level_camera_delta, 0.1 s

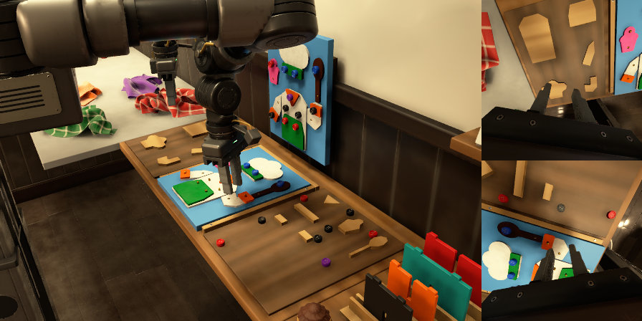R -51 535 874, 7 100 -3, -51 1 -86, 29. L -220 459 1225, 0 100 0, 6 0 -100, 41. Base. Camera 607, -3 48 88, 100 6 0

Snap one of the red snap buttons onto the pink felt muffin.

R486505440501500504500 L500500499500500500500 B500500500
